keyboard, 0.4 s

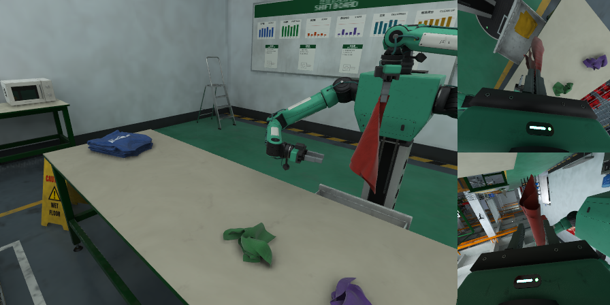R 400 446 1047, 90 7 -44, 44 -1 90, 40. L 570 172 968, 1 100 0, -34 0 -94, 2. Base. Camera 1459, 0 37 93, 100 0 0

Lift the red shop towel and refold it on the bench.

R> d4 r6 s6 e2 L> q15 x2
